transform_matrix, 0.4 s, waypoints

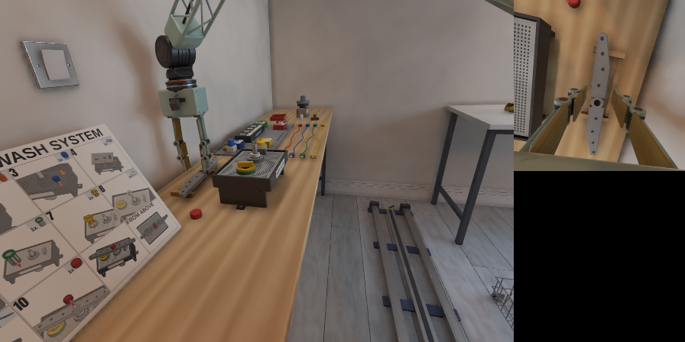R 882 -374 878, 0 0 -100, 100 8 0, 58. Base. Camera 426 307 1162, 31 -87 -39, -95 -30 -7
matrix: -0.078 0.997 -0.003 0.882 0.997 0.078 0.002 -0.374 0.002 -0.003 -1.000 0.878; gripper: 0.058
base: 0.000 0.000 0.000

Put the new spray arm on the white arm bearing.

matrix: -0.073 0.997 -0.001 0.881 0.997 0.073 -0.001 -0.374 -0.001 -0.001 -1.000 0.855
